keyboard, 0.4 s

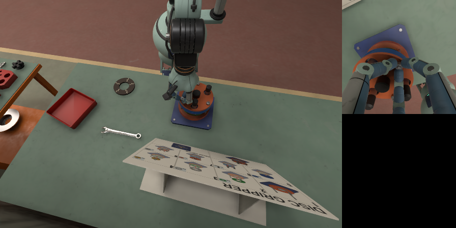R 32 493 336, 0 100 0, -43 0 90, 10, tips 0 -12 146, 11 7 147, -12 6 146. Base. Camera 614, -2 88 48, 100 2 0

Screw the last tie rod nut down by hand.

> r1 e11 z5 thumb 0 -8 2 index 8 4 2 middle -8 6 3
